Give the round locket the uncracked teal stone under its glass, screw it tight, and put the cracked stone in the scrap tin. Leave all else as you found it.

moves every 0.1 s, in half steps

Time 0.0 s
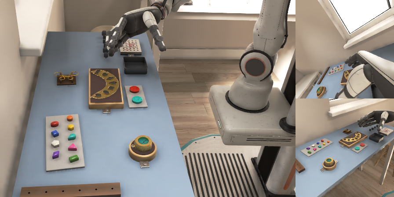C536 R501635513505535407400501494136t521485675i530648677m506649678r482650673l460647646e611565538

hold
B500504500
B499513500
B498526500
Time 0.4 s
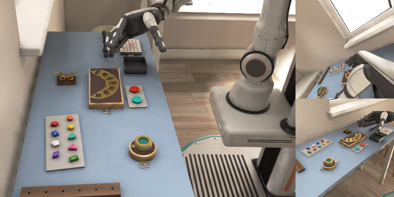C536 R502635510505535407400501494136t521485675i530648677m506649678r482650673l460647646e611565536

B497539500
B496549500
B495556500
B495560500
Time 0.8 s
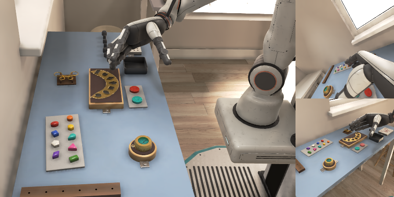C536 R505635488505535407400501494136t521485675i530648677m506649678r482650673l460647646e614565516

B495562500
B495561500
B495559500
B496551500
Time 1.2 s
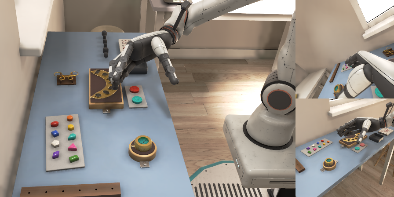C536 R508635462505535407400501495136t521485675i530648677m506649678r482650673l460647646e617565489

B496542500
B497531500
B499519500
hold
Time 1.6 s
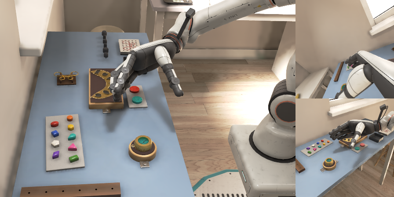C536 R510635450505536407400501495136t521485675i530648677m506649678r482650673l460647646e619565475

hold
hold
hold
hold
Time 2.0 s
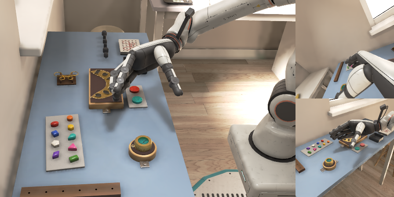C536 R510635451505535407400501495136t521485675i530648677m506649678r482650673l460647646e619565475

hold
Ri501500500r500495501
Ri502500500m501500500r500467498l502482507
Ri503500500m502500500r502420471l506440504
Rm503500500r503418436l510413471
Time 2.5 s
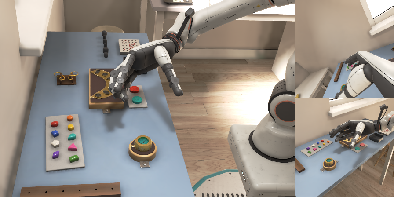C536 R510635450505535407400501495136t521485675i532648677m507649678r483606668l463620654e619565475

Rr503451429l508434436
Rr501488454l503473441
Rr501500483l500499469
Rr500501495l501500494
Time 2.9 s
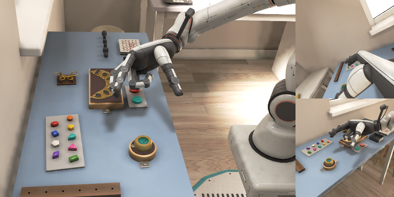C536 R510635450505535407400501495136t521484675i533648677m509649678r485557596l469555589e619565475

R500498497497498495500t500504501i501493501m500496500r500500498l501501496
R498496490488494474500t500509501i501488501m500491500r500500499
R497494482480490455500t500511501i500486500m500488500
R495494478480488446500t500513500i500489500m500488500
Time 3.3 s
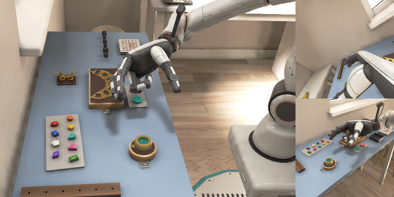C536 R510634448515526404402518490124t522493677i534636678m509640678r486557594l470556585e615565477

R497494479481490445500t500512500i500488500m500488500
R497494482484492445500t500512500i500487500m500488500
R497496482489492444500t500513500i500488500m500488500
R497498482494494442500t500512500i500488500m500488500
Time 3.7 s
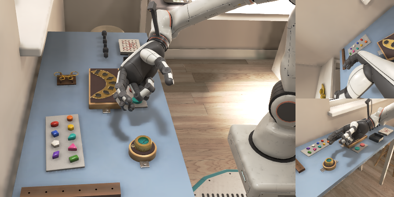C536 R510632444528505404420555479092t522509677i534620678m509625678r486557594l470556585e606566480

R497498482496496442500t500511500i500488500m500488500
R497498482501498443500t500510500i500495500m500488500
R497500482504498443500t500508500i500496500m500495500
R497500485505500444500t500503500m500495500
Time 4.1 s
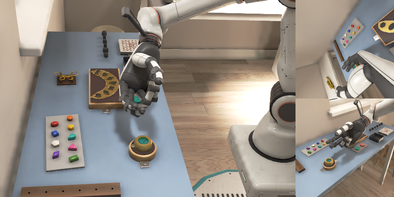C536 R509631439529491405452585478067t522522677i534610678m509611678r486557594l470556585e600568481

R497502485511502444500t500503500
R497502485514504443500i500498500r500500499l500500499
R497502485515506445500t500499500i500499500r500500499l500499500
R499504486517508446500t500501500i500501500r500500501l501500500
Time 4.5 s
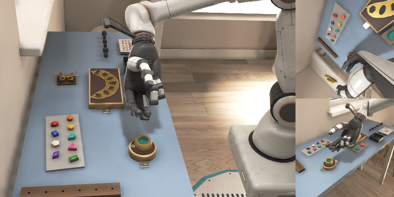C536 R508632436520489403492599487062t522524677i534607678m509608678r486557593l470555584e596569480

R499504486521508447500i500501500r500500501l501500500
R499504486522510448500t500501500
R497504487524512450500
R499504489527512452500
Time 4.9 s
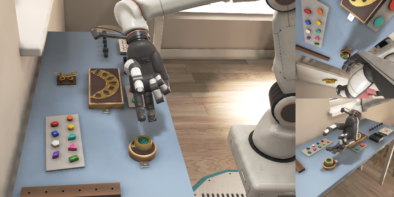C536 R507633433509500400531595503062t522525677i534608678m509608678r486557594l470555585e592570479

R499504489530514452500
R500504487530516455500
R499504489533518457500
R499504489535520459500
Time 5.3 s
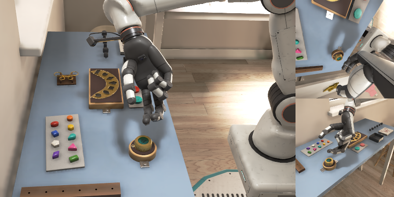C536 R506636430500523403564575518062t522525677i534608678m509608678r486557594l470555585e589571477

R501504490533520460500
R501502490535522461500
R499502492538524464500
R501502490540524468500
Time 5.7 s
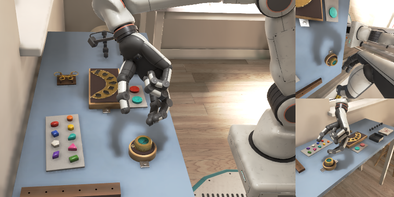C536 R505638429494551414586547522062t522525677i534608678m509608678r486557594l470555585e585572474

R501502490539526470500
R501500490540528471500
R499502492542530472500
R501500490542530475500
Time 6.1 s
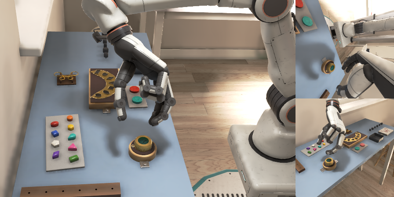C536 R505640428493576436597520513062t522525677i534608678m509608678r486557594l470555585e581574470

R501500490541532477500
R499498489541534479500
R499498489542534481500
R502498488543536484500
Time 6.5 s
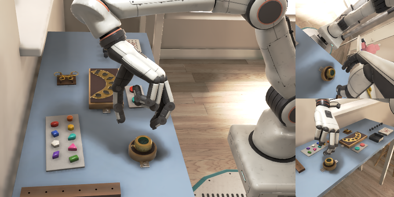C536 R505641427495594466600502491062t522525677i534608678m509608678r486557594l470555585e576578465

R502498488543536486500
R500496487543536486500
R500498487535532490500
R502498494519518495500
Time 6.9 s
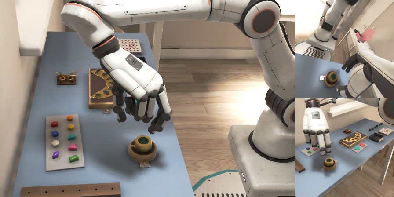C536 R505642426500600498594499465062t522525677i534608678m509608678r486557594l470555585e571581460

R503496500506506500500
hold
hold
hold
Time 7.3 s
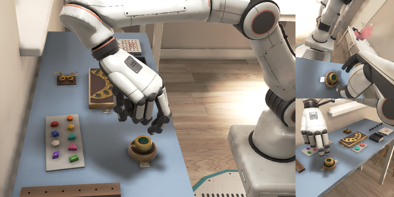C536 R505642426500600500593500463062t522525677i534608678m509608678r486557594l470555585e571582460

hold
R503498505
hold
hold
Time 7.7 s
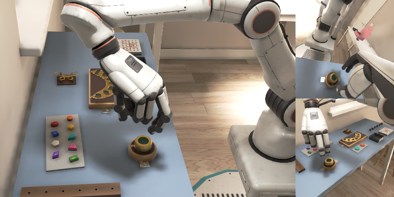C536 R505642426500600500593500463062t522525677i534608678m509608678r486557594l470555585e572581460

hold
R514530509
R524562518
R523570516
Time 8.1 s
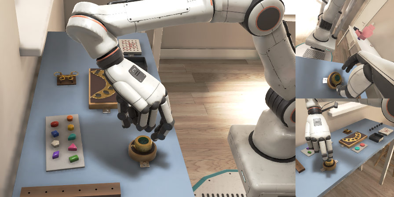C536 R508651428500600500593500463062t522525677i534608678m509608678r486557594l470555585e574580461

R517562511
R508548506
R503532503
R503514503
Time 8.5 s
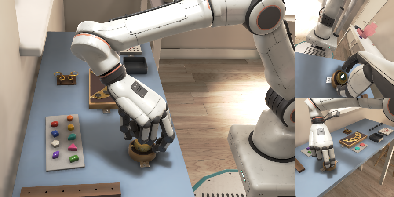C536 R509661429501600500593500463062t522525677i534608678m509608678r486557594l470555585e574579462

R503502503
hold
R502498501
Rt500503500i500497500m500497500
Rt500508500i500492500m500492500
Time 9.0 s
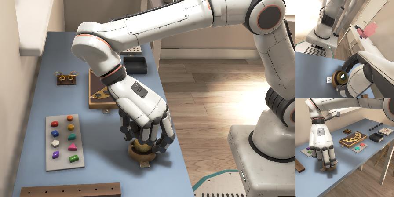C536 R509661429500600500593500463061t522525677i534608678m509607678r486557594l470555585e575579462

R502498501500498500500t500512500i500488500m500488500
Rt500511500i500488500m500488500
R502498501500498500500t500510500i500488500m500488500
Rt500505499i500498499m500498499r500500499
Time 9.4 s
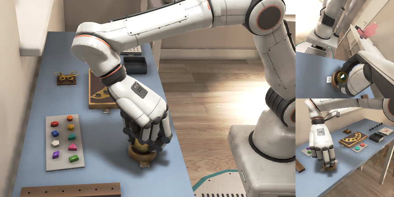C536 R509660429501600500593500464040t522534677i534596679m509596679r486557594l470555585e574579461

R500500503499498502500t501521494i498492497m500492496r500500496l500501497
R500500503t503536487i497485494m500485492l501500496
R502498501500492500500t503538486i497481494m499482492r500500496l501501496
R502496501500462500500t503539486i498478494m499480492r500500496l501501496
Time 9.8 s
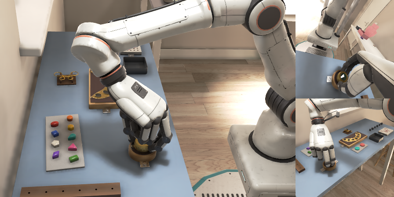C536 R509661429500600500594500466038t523537676i533596678m508595677r486557590l470556581e574579461

R503496503500430500500t502539487r500500496
R503496503502414501500r500501496l500501497
R502496501503410500500i497479494r500501496l500501497
R499496502503404500500
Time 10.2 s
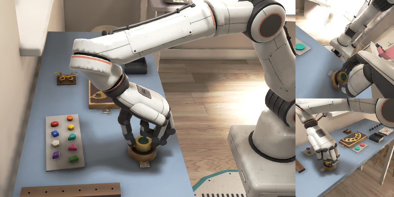C536 R509661429500600499597501524037t521537676i534595678m508595677r486557585l470558577e573581454

R499496502503398500500i497480494r499501496l500501497
R500496503503396500500
R500496503503392500500t506539486r499501497l500501497
R500494503502394501500r500502498
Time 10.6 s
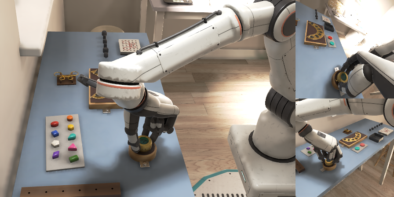C536 R509661429501600499550500587037t520537676i534595678m508595678r486558581l469559573e583577451

R500494503502396501500
R499494502502392501500
R497494503502394501500r499502499
R497494503499396502500
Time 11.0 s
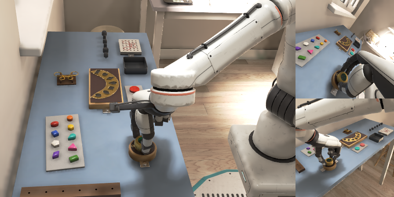C536 R509661429501600500473500596037t520536676i534594678m508595677r486560579l469559572e601568458

R499494502499396502500
R499494502497398503500
R499496502497400503500
R499496502497406503500
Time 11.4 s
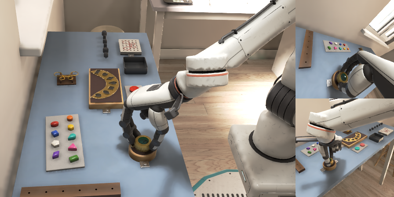C536 R509661429501600501412501548037t520536676i534594678m508594677r485561579l469559572e620565473

R499496502497422503500
R499496502496438502500t507541486m500482493
R499496502497448500500
R499496502497466500500
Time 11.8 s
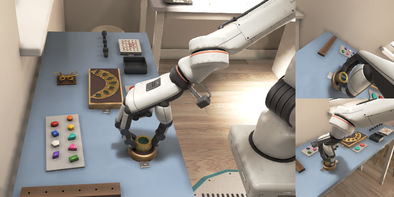C536 R509661429501600501400501498037t521536676i534594678m508594677r485561579l469559572e630565478

R499496502496486502500
hold
hold
R497496500500504500500t505537488i497483495m500484494
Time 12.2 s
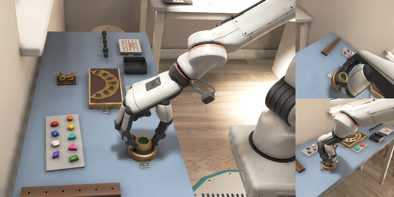C536 R509661429500600500400500491037t522536676i534594678m508594677r485561579l469559572e631565478

Rt502517496i499492498m500493498
Rt500499500i500501500m499500500l500500501
R498496499497504500500m500501500l500500501
Rt500499500i500502500m500502500l501500500
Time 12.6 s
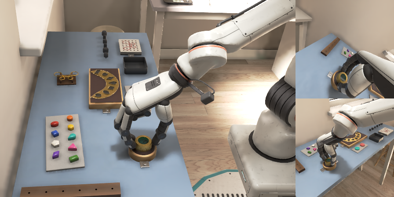C536 R509660429500600500400500492042t521532677i534595678m508595678r485561579l468559573e631565478

R500498500498508499500t501500500i500502500m500502500l501500500
R500500503500526500500t501498500i500504500m500504500
R500500503500546500500t500493500i500509500m500509500r501497504l501497504
R502498501500556500500t500491500i500510500m501510500r501496506l500498504
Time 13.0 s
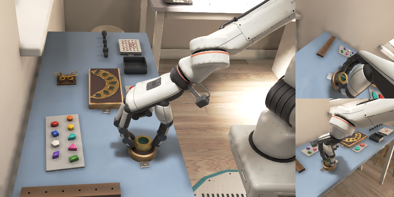C536 R509660429500600499401500511050t522529677i534600678m508600678r485560580l469558573e629565478

R499500502501570498500t500495500m501508500r500499507l501498508
R500500503503588500500r500499505l501499505
R499500502503598500500t500501500l501500502
R500500503503600500500i499501500r500500503l501500502
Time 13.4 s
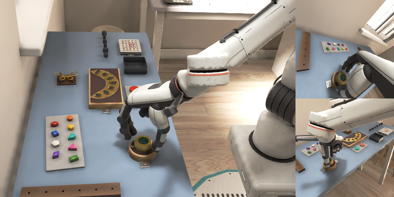C536 R509660429499600499426500567062t522524677i534607678m509608678r486557588l469556580e617565470

R500502503501602498500r500500503l500500502
R502502501501606498500r500500503
R502502501501610498500r500500503l500500502
R503504500500610497500r500500503l501500502
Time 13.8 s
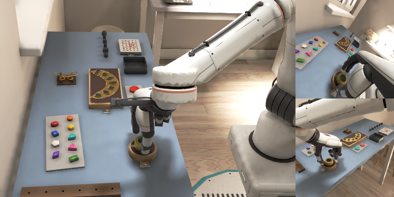C536 R509660429498600500495500600062t522525677i533608678m509608678r486557591l469556582e597570456

R503504503500608497500
R503502503500608497500l501499501
R502502501500606497500
R502502501498606499500
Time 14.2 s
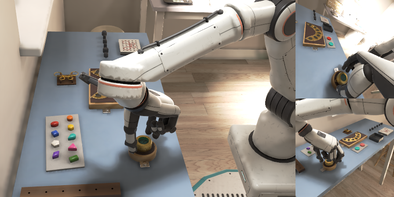C536 R509660429499600501568500573062t522525677i533608678m509608678r486557594l470555584e580578450

R503502503498606499500
R503500503497600497500
R503500503496596499500
R503498503497590500500
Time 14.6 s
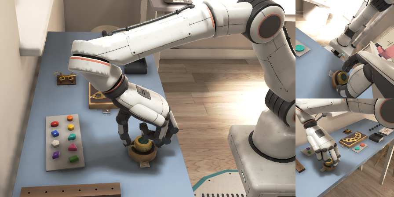C536 R509661429500600501600500506062t522525677i533608678m509608678r486557594l470555584e573581456

R504498501497586500500
R503496500497560500500
R502496501496528502500
hold
